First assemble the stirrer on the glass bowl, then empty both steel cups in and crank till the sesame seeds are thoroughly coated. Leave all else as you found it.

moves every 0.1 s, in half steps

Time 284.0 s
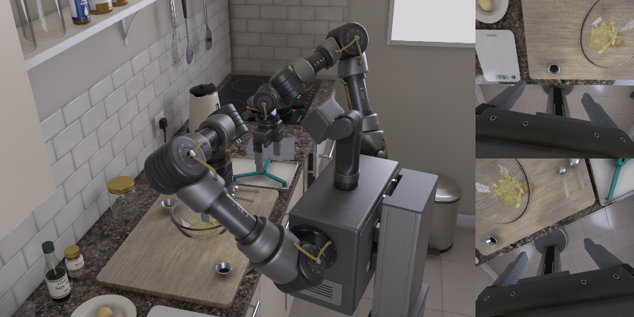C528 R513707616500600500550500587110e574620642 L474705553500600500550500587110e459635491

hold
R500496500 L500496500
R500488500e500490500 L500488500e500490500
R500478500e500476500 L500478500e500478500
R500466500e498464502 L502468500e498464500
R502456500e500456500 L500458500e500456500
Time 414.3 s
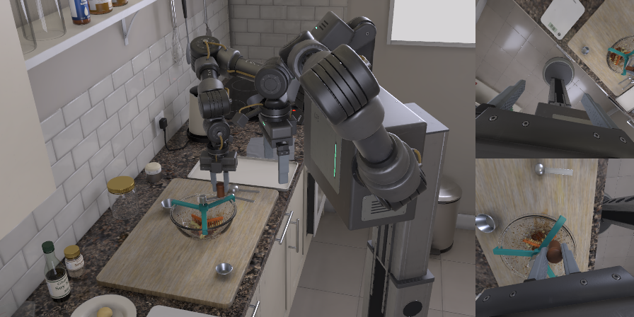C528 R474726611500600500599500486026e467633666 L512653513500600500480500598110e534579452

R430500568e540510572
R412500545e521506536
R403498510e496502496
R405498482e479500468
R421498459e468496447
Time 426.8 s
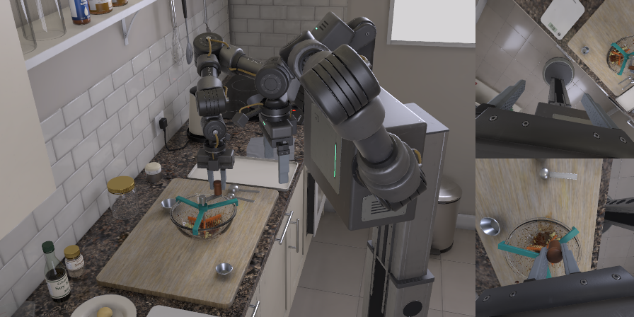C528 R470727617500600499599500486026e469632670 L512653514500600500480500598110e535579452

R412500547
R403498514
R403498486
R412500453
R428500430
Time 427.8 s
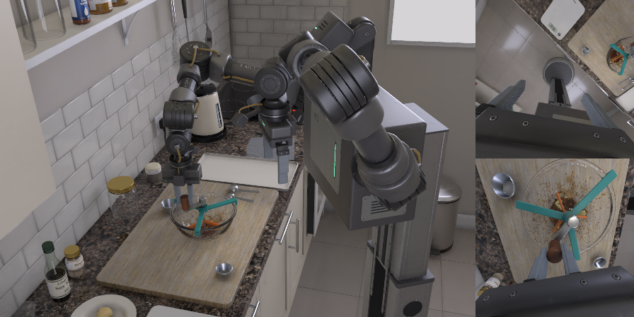C528 R449727593500600501599500486026e460632649 L512653513500600500480500598110e534579452

R590500453
R597500486
R597500514e503492506
R589500545
R572500570
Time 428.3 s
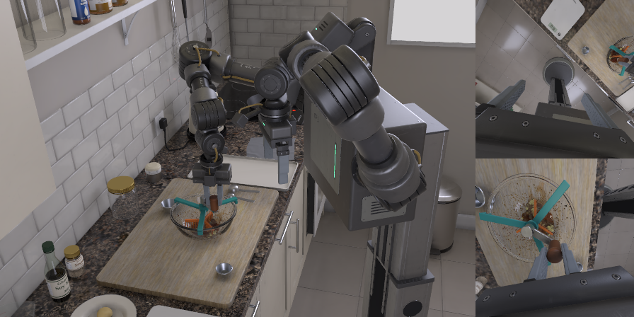C528 R472727594499600500599501486026e460631646 L512653513500600500480500598110e535579452

R545498586
R518500596
R486500597
R458500591e550508600
R430500570e540506572
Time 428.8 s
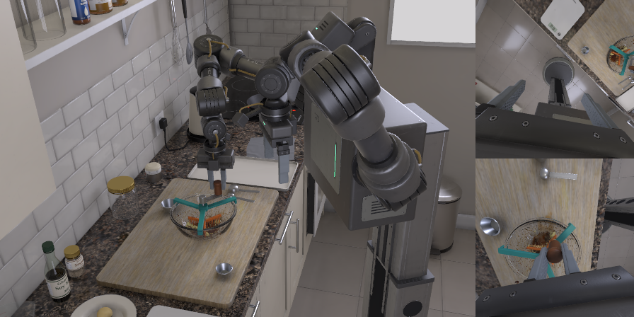C528 R470726617500600499599500486026e469633671 L512653514500600500480500598110e535579452

R412500545e521504536
R403500514e498502498
R403500486e480498470
R411500455e465496441
R428500430
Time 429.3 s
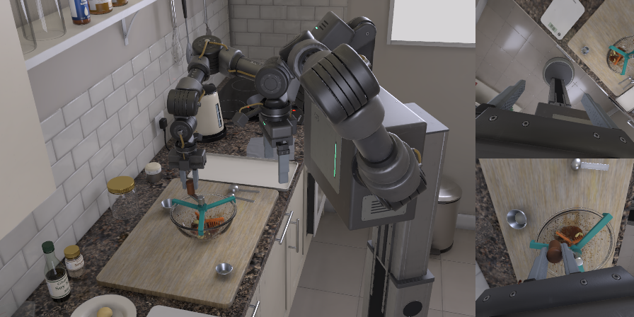C528 R448727615501600500599499486026e468634669 L512653514500600500480500598110e534579452

R455500412
R482498402
R516498403
R543498411
R572500432
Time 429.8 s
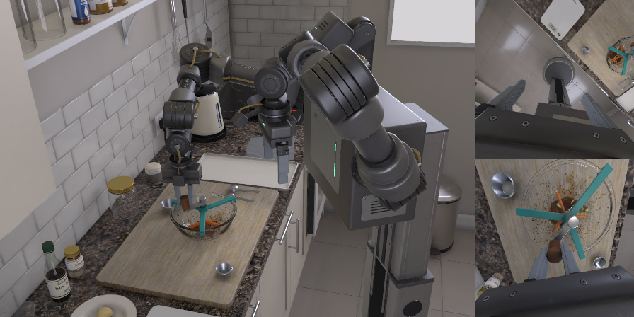C528 R449727593500600501599500486026e460633649 L512653513500600500480500598110e534579452

R588500455e493492465
R597500488
R599498514
R589498545
R571500568
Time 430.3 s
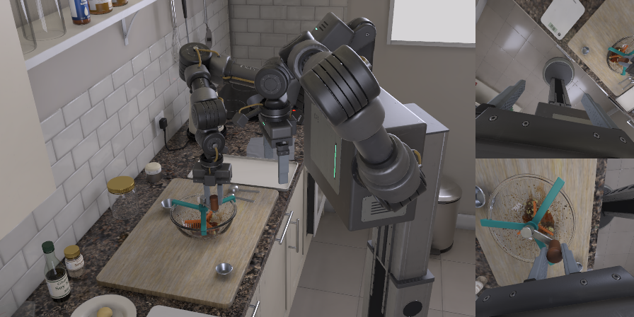C528 R470726593499600500599501486026e459632647 L512653513500600500480500598110e535579452

R543500586
R518500596
R486500595e546506604
R458500591e550506598
R430500570e540506572
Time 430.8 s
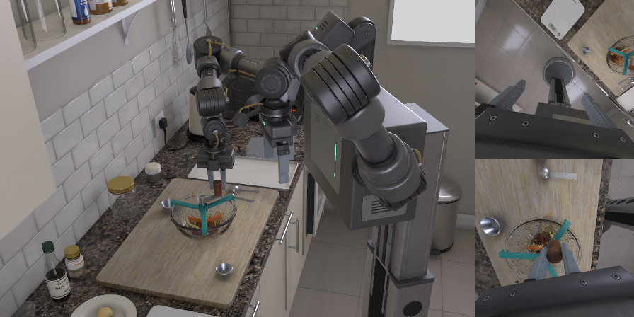C528 R470726617500600500599500486026e469634671 L512653514500600500480500598110e534579452

R414500547e523506538
R405500512e498502498
R405500484e480496470
R419500461
R442500451
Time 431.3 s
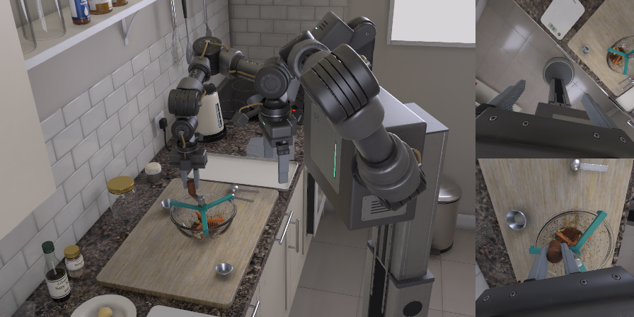C528 R449727616501600500599499486026e469635670 L512653514500600500480500598110e534579452

R464500453
R481498464
R492498479
hold
hold
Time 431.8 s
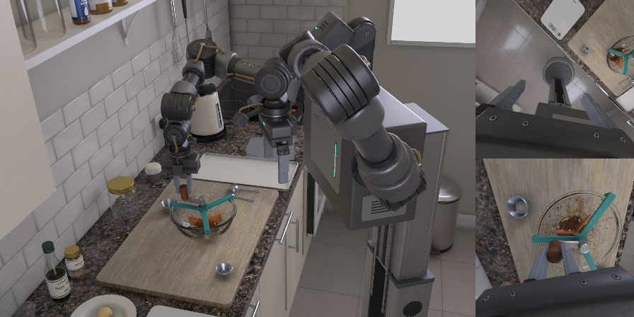C528 R445726610500600500599500486026e465634663 L512653514500600500480500598110e534579452

hold
hold
hold
hold
hold
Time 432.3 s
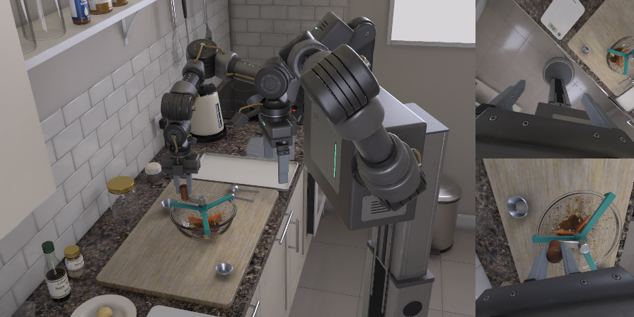C528 R445726610500600500599500486026e465634663 L512653514500600500480500598110e534579452

hold
hold
R505500510
R512500523
R527500540
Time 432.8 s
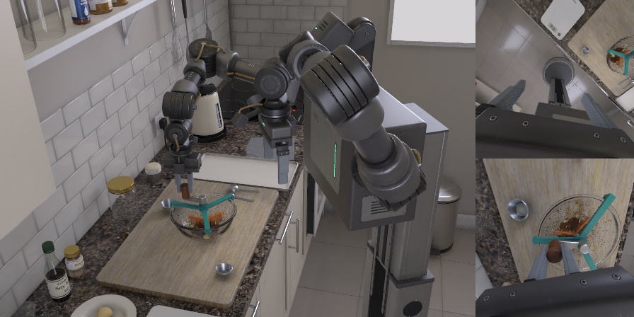C528 R447726613500600500599500485026e466635665 L512653513500600500480500598110e534579452

R544502548
R568502546
R588502533
R598500504e512498519
R596500474e491492485
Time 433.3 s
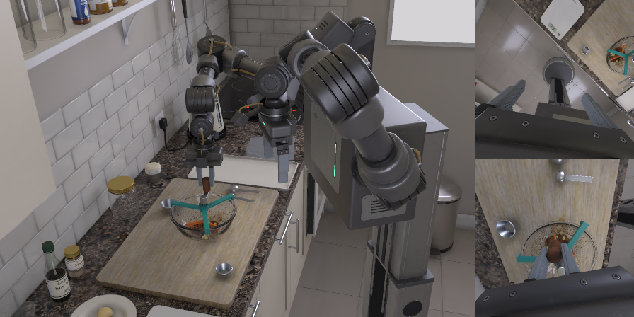C528 R463727621499600500599501485026e472635676 L512653514500600500480500598110e534579452

R583500443e468488449
R563500423e455488418
R534500408e450488398
R506500402e457488392
R474498406
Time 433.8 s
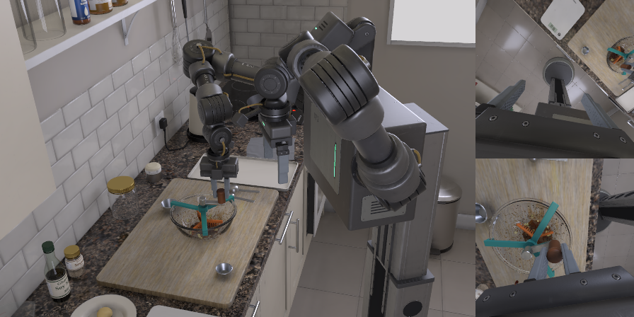C528 R474727600500600501599500486026e462632655 L512653514500600500480500598110e534579452

R449498417
R425498440
R408500466
R400500498
R404500526
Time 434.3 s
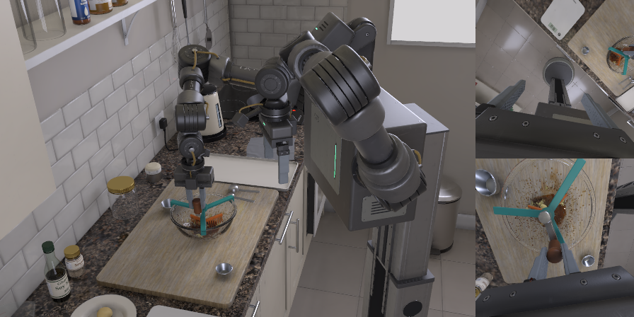C528 R457727589501600500599499485026e459633645 L512653513500600500480500598110e535579452

R419498556
R437498577e519496562
R468498592e526494572
R496500598e533498583
R528502595e539502587
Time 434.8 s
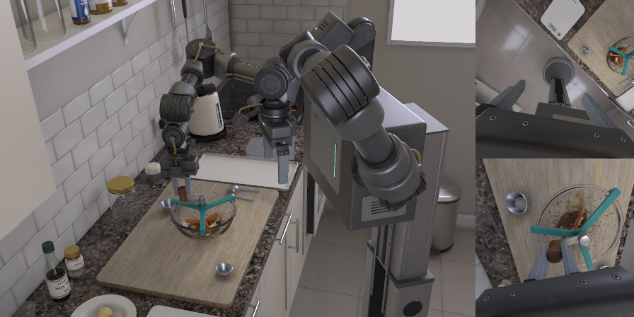C528 R444727608500600500599500485026e464633661 L512653513500600500480500598110e535579452

R553500583e541502582
R577500561e538502569
R593500536e530502549
R600500502e511498515
R597498472
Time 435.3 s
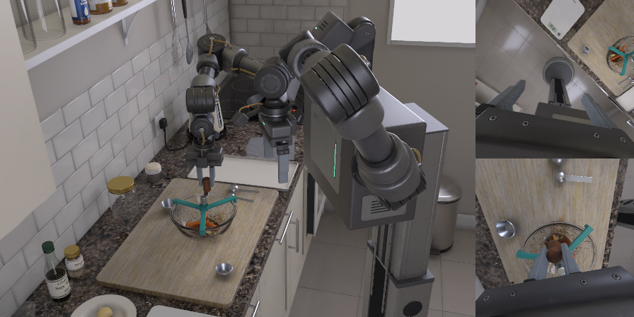C528 R465727620499600500599501485026e472634675 L512653514500600500480500598110e534579452

R581498442
R561500423
R532500408
R506500402e457490394
R474500408e470488407
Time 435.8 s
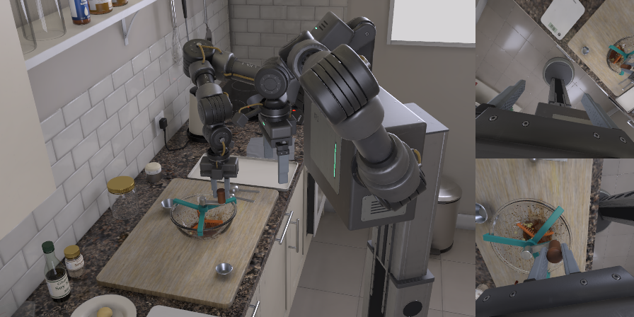C528 R475727600500600501599500486026e462632655 L512653514500600500480500598110e534579452

R449498417
R423498439
R409500464
R402500498
R405500528
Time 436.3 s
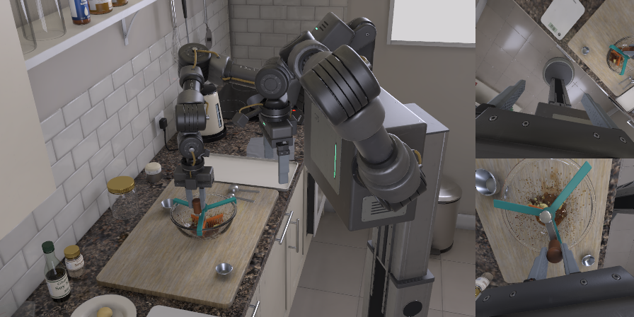C528 R455727590501600500599499485026e459632645 L512653513500600500480500598110e535579452

R419500558
R439498577
R468498592e526496574
R496500598e533494583
R528500593
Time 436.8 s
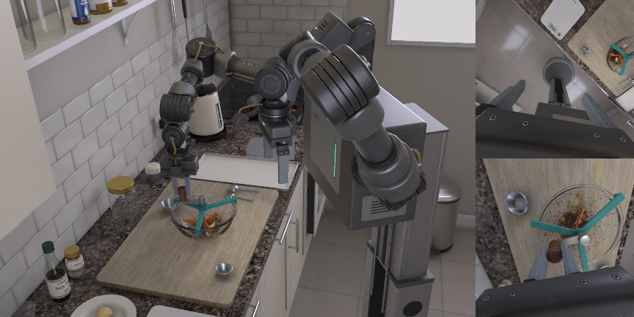C528 R445727610500600500599500485026e464632660 L512653513500600500480500598110e534579452

R556500581
R577500561
R593500536
R598500502
R596500474e491492483
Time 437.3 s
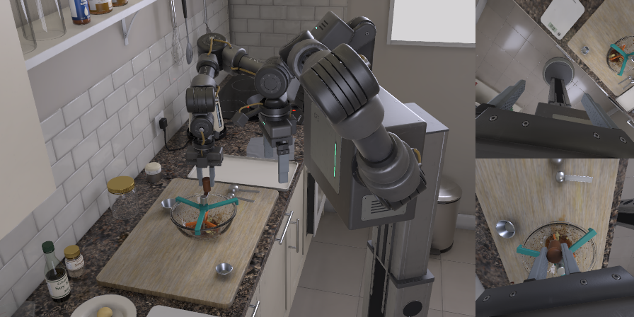C528 R463727620499600500599501485026e472633675 L512653514500600500480500598110e534579452

R581500444e469486443
R561500423e455486416
R532500406e452488398
R506500402e458492396
R474498406e469492409
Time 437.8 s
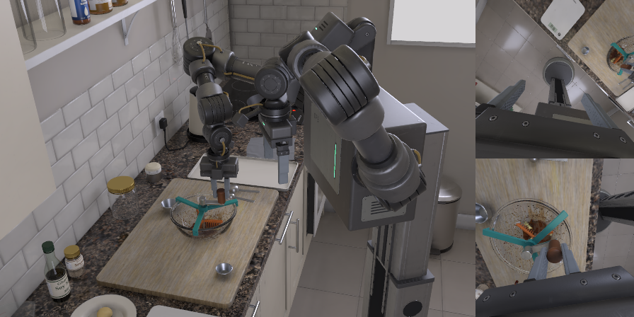C528 R474727600500600501599500486026e462630654 L512653513500600500480500598110e534579452

R449498415
R425498440
R408500466
R402500498
R406500526
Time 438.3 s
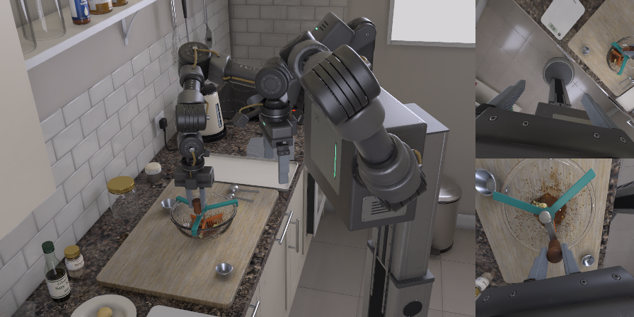C528 R455727590501600500599499485026e459631644 L512653513500600500480500598110e535579452

R419498556
R437498577e519494562
R466498594
R496500598
R528500593
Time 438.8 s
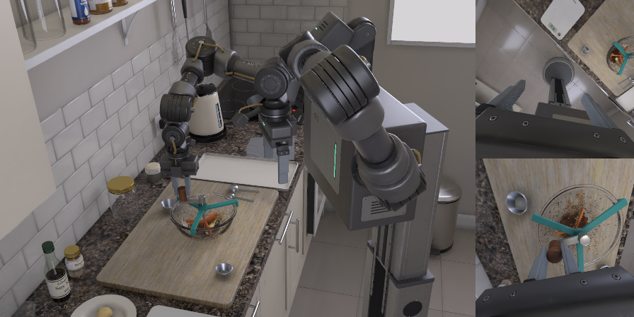C528 R445727610500600500599500485026e464631660 L512653513500600500480500598110e535579452

R553500583
R577500561
R594500534
R598500500e509494513
R591500471e490488481
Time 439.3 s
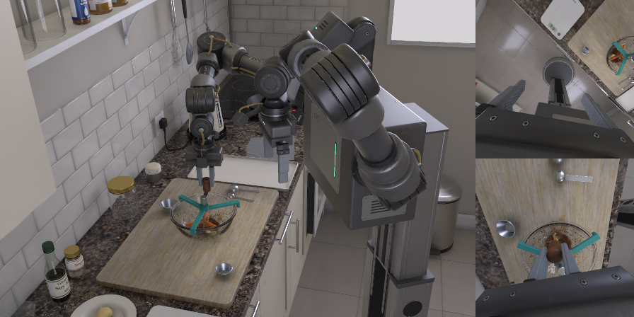C528 R465727620499600500599501485026e472632674 L512653514500600500480500598110e534579452

R572500452
R551500444
R530500450
R517500461
R508500479
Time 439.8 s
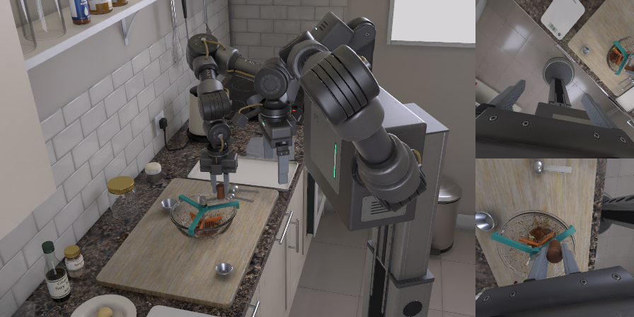C528 R475727609500600501599500485026e466630662 L512653513500600500480500598110e535579452

hold
hold
hold
hold
hold
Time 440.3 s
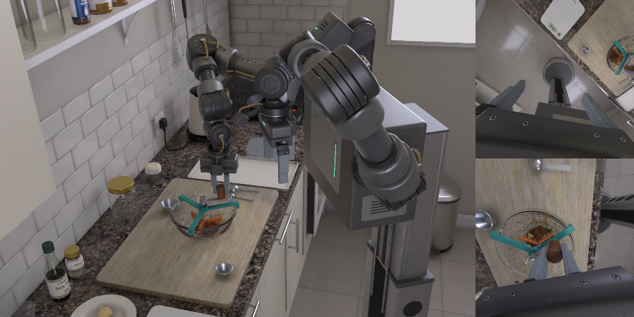C528 R475727608500600500599500486026e465630661 L512653514500600500480500598110e535579452

hold
hold
hold
hold
hold
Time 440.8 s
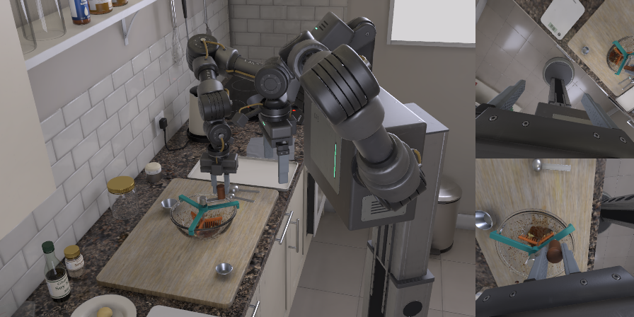C528 R475727608500600500599500486026e465630661 L512653514500600500480500598110e535579452

hold
hold
hold
hold
hold
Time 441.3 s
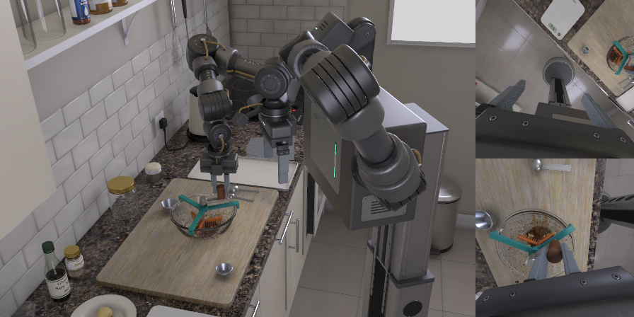C528 R475727608500600500599500486026e465630661 L512653514500600500480500598110e535579452

hold
hold
hold
hold
hold
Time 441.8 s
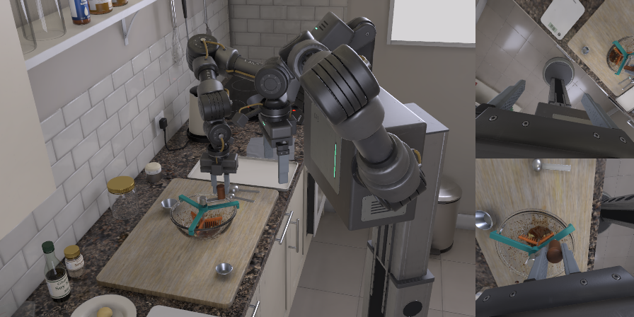C528 R475727608500600500599500486026e465630661 L512653514500600500480500598110e535579452

hold
hold
hold
hold
hold
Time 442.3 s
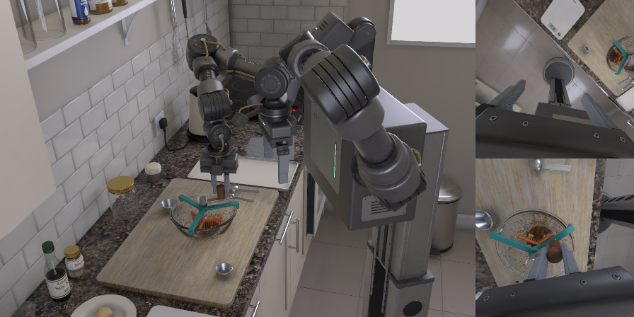C528 R475727608500600500599500486026e465630661 L512653514500600500480500598110e535579452

hold
hold
hold
hold
hold
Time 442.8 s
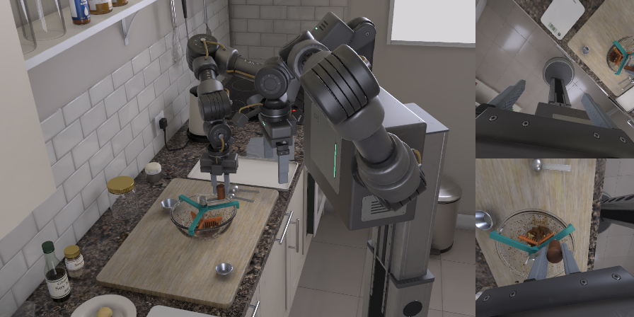C528 R475727608500600500599500486026e465630661 L512653514500600500480500598110e535579452

hold
hold
hold
hold
hold
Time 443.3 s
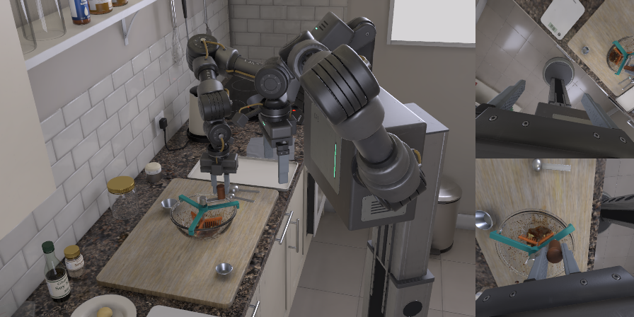C528 R475727608500600500599500486026e465630661 L512653514500600500480500598110e535579452

hold
hold
hold
hold
hold
